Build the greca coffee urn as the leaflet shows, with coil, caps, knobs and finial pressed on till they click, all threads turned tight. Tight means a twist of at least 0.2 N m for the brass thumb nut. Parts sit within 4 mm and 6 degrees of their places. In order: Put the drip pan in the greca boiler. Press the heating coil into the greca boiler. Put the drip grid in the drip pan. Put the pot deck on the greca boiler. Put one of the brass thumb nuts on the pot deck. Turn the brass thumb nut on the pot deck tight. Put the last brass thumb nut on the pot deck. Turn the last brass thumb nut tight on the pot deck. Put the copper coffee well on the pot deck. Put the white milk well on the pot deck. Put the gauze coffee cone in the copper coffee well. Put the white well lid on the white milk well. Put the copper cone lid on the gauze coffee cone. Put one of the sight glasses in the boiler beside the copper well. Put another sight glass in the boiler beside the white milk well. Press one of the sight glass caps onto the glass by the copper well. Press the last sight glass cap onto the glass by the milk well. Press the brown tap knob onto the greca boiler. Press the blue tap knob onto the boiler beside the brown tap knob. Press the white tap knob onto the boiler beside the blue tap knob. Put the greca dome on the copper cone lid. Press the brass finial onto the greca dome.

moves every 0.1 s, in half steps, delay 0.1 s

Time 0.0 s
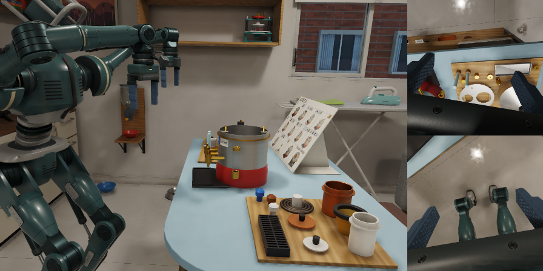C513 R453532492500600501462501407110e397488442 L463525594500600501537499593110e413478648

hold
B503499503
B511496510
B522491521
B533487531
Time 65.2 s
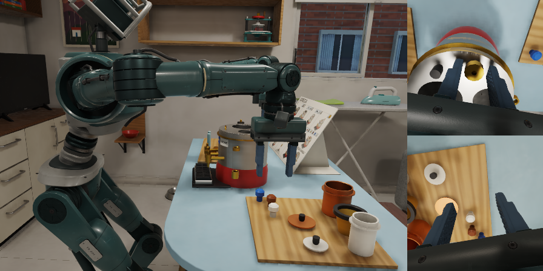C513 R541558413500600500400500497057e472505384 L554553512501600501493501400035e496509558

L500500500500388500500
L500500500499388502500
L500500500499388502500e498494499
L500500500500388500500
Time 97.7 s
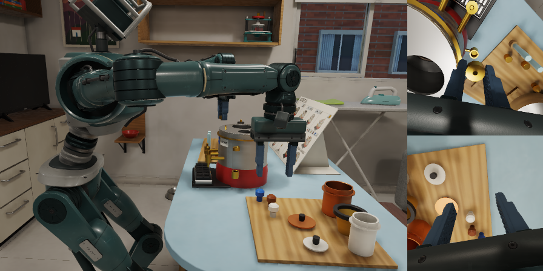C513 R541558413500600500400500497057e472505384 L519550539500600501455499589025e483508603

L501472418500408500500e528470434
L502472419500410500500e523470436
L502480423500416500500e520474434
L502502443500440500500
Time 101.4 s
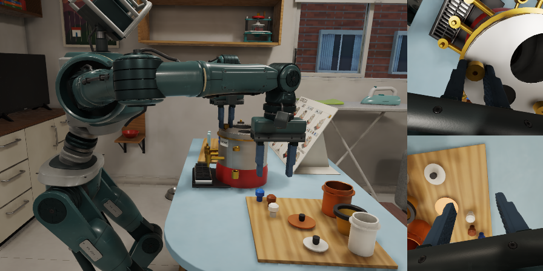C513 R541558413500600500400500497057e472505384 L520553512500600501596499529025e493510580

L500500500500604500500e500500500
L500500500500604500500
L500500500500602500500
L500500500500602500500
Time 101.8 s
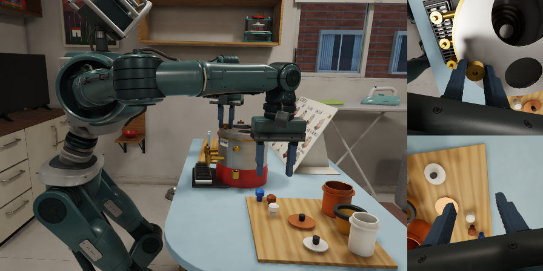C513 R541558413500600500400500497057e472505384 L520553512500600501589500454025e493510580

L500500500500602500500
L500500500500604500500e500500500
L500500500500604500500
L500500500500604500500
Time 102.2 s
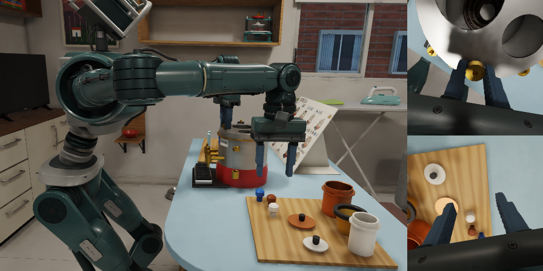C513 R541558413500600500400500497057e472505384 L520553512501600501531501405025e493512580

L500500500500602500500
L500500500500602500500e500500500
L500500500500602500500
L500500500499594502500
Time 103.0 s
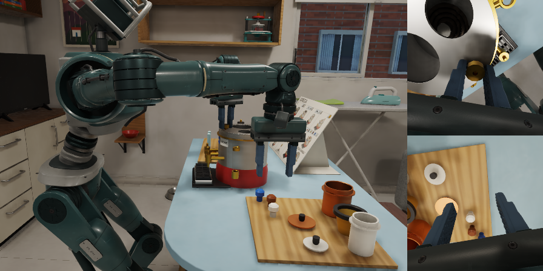C513 R541558413500600500400500497057e472505384 L520553512500600501416501446025e494513580

hold
L500500500500468500510e499492502
L500500500500434500500
L500500500500410500500
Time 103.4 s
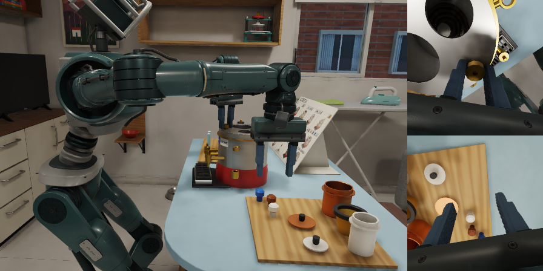C513 R541558413500600500400500497057e472505384 L520553512500600501420501439030e493512580

L500500500500396500500
L500500500500390500500e500498500
L500500500500390500500
L500500500500388500500e499494502
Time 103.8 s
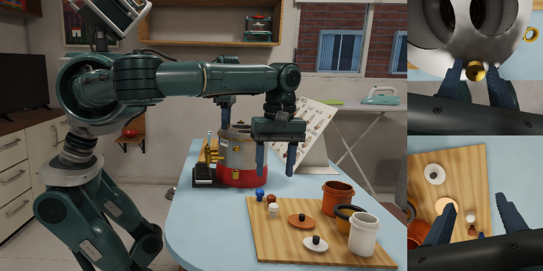C513 R541558413500600500400500497057e472505384 L520553512500600501482501402035e493512580

L500500500500388500500
L500500500500388500500
L500500500500388500500e499494502
L500500500500388500500
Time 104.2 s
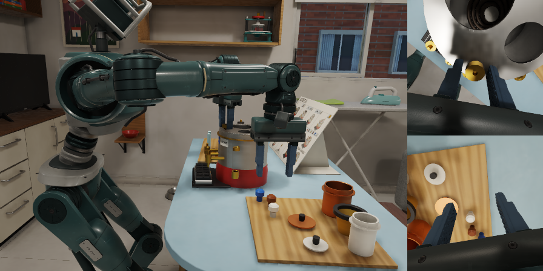C513 R541558413500600500400500497057e472505384 L520553512501600501560500420035e493511581

L500500500500388500500
L500500500500390500500
L500500500500390500500e499494502
L500500500500388500500
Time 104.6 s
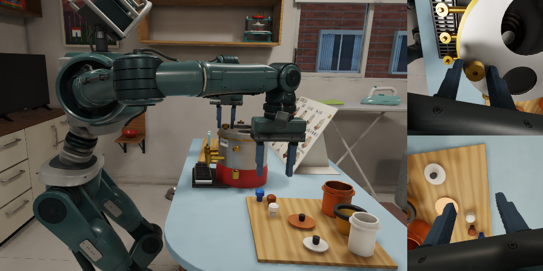C513 R541558413500600500400500497057e472505384 L520553512501600501600499491035e493511581

L500500500500388500500
L500500500499388502500e499496502
L500500500499388502500
L500500500500388500500
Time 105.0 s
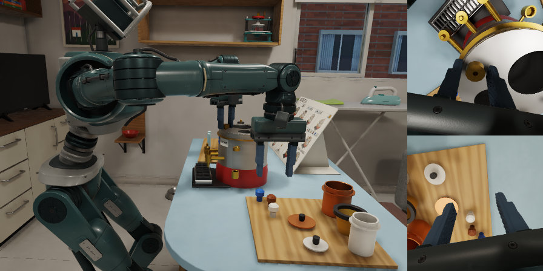C513 R541558413500600500400500497057e472505384 L520553512500600501573499568035e493510581

L500500500502388501500e499492497
L500500500500390500500
L500498500500388500500
L500498500500388500500
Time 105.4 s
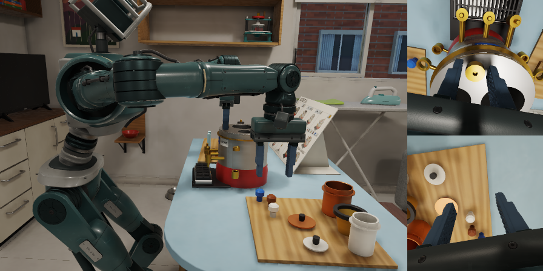C513 R541559413500600500400500497057e471506384 L520553512500600502509498600035e493508581

L500500500500390500500e499490502
L500502500500390500500
L500502500500392500500
L500502500500402500500
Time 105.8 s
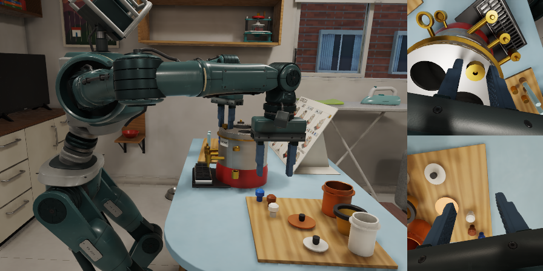C513 R541558413500600500400500497057e472505384 L520553512500600501425499566035e493507581

L500498500500426500485e498492504
L500498500500486500500
L500500500500548500500
L500502500500586500500
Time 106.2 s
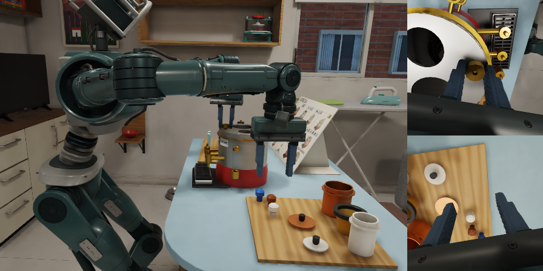C513 R541558413500600500400500497057e472505384 L520553512500600501403500525025e493506581

L500502500500604500500
L500502500500612500495e500502500
L500502500500612500500
L500500500500612500500
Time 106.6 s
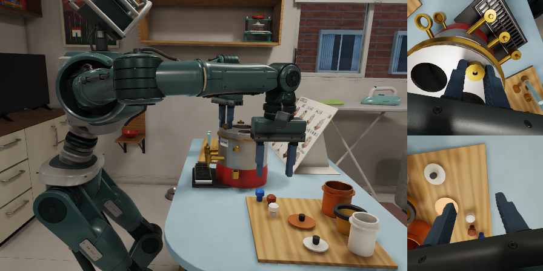C513 R541558413500600500400500497057e472505384 L520553512500600501444499583025e493507581

L500500500500612500500
L500500500500610500500
L500500500499610502500e500502500
L500500500499612502500
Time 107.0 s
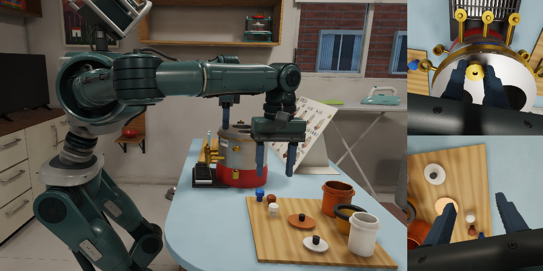C513 R541558413500600500400500497057e472505384 L520553512500600501523498597025e493509581

L500500500500612500500
L500500500498612499500
L500500500500612500500e500502500
L500500500500610500500
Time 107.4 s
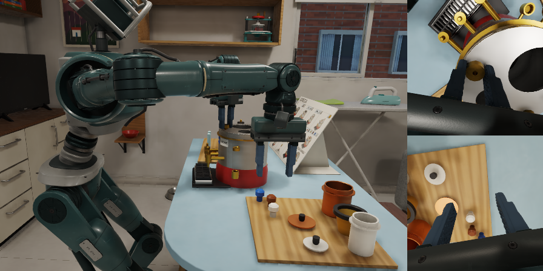C513 R541558413500600500400500497057e472505384 L520553512500600501588499547025e493510581

L500500500500610500500
L500500500500612500500e499498502
L500500500500614500500
L500500500500610500500
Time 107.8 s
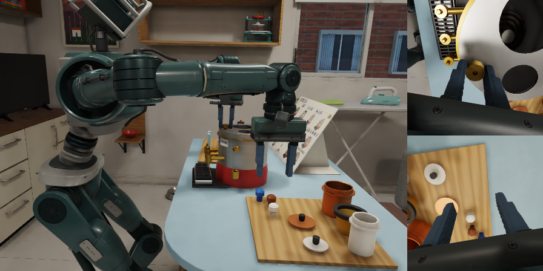C513 R541558413500600500400500497057e472505384 L520553512500600501594500467025e493510580

L500500500500612500500
L500500500500612500500
L500500500500612500500e500502500
L500500500500610500500
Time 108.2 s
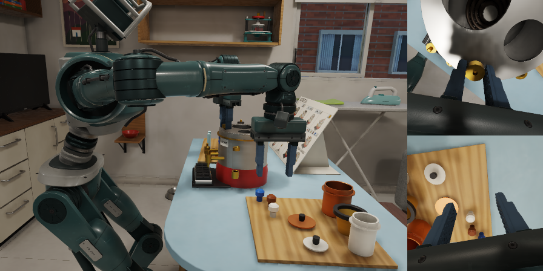C513 R541558413500600500400500497057e472505384 L520553512501600501539501408025e493512580

L500500500500612500500
L500500500500612500500e500498500
L500500500500610500500
L500500500500598500500
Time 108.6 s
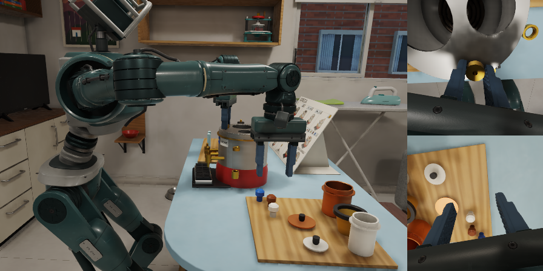C513 R541558413500600500400500497057e472505384 L520553512501600501458501409025e493512580

L500500500499580502500
L500500500500546500500
L500500500500516500500
hold
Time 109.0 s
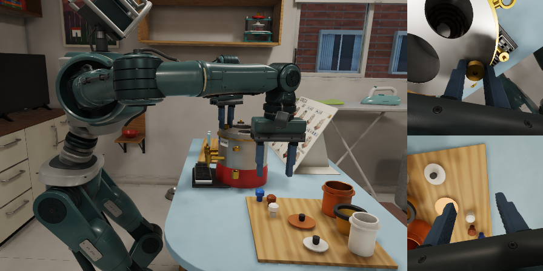C513 R541558413500600500400500497057e472505384 L520553512500600501416501445025e493513580

hold
L500500500500468500510
L500500500500432500500
L500500500500408500500e499494502
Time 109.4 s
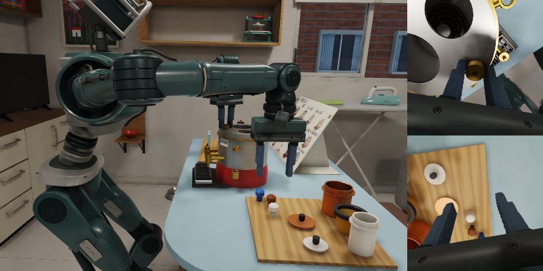C513 R541558413500600500400500497057e472505384 L520553512500600501420501440031e493513580

L500500500500396500500
L500500500500390500500
L500500500500390500500
L500500500500388500500e499492502
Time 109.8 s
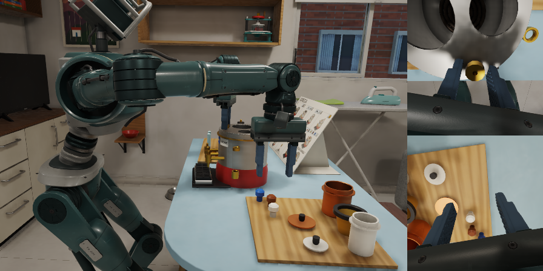C513 R541558413500600500400500497057e472505384 L520553512501600501472501404035e493512580

L498500499500388500500
L499500502500388500500
L500500500500388500500
L500500500500390500500e499496502
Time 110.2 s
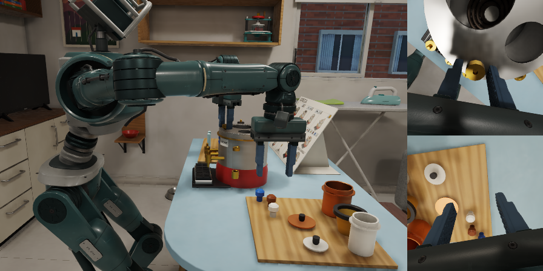C513 R541558413500600500400500497057e472505384 L520553512501600501561500421035e493511581

L500500500499390502500
L500500500499390502500
L500500500500388500500e499494502
L500500500502388501500
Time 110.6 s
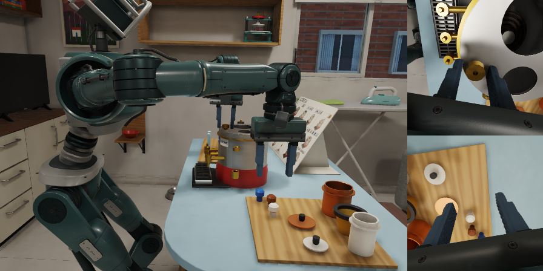C513 R541558413500600500400500497057e472505384 L520553512500600501600500491035e493511581

L500498500502388501500
L500500500500390500500e499494502
L500500500500390500500
L500500500500388500500
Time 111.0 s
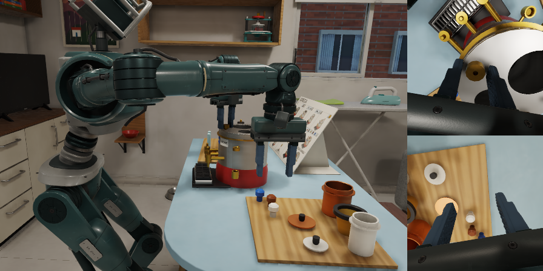C513 R541558413500600500400500497057e472505384 L520553512500600501574499568035e493510581

L500500500500388500500e498494504
L500500500500388500500
L500500500500388500500
L500500500500388500500e498494504
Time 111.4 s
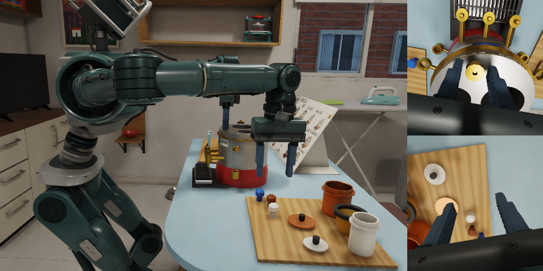C513 R541559413500600500400500497057e472505384 L520553512500600501509499600035e493509581

L500500500500388500500
L500500500500388500500
L500500500500392500500e497488501
L500500500500404500500
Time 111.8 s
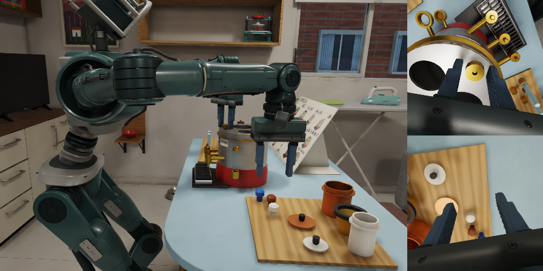C513 R541558413500600500400500497057e472505384 L520553512500600501425499566035e493508581

L500498500500426500485
L500500500500486500500
L500502500500548500500
L500500500500586500500
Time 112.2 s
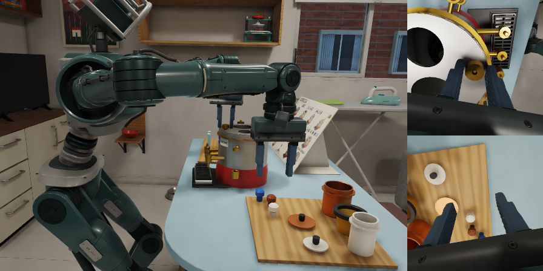C513 R541558413500600500400500497057e472506384 L520553512500600501403500525026e493506581

L498500499500604500500
L498500499500612500500e501502498
L498500499499612502494
L498500499500610500500
